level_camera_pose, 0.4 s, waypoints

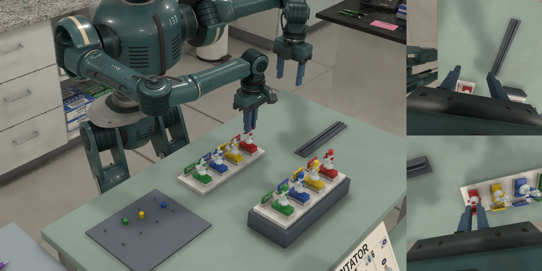R 150 846 1343, 0 100 0, -68 0 -73, 12. L 278 759 1488, 0 100 -1, 73 0 -68, 60. Base. Camera 946, 1 55 84, 100 -1 0
R538712586500600500432500427012 L569690622500600499573500432060 B500500500

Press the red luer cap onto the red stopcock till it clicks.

R537713586500600500432500427026
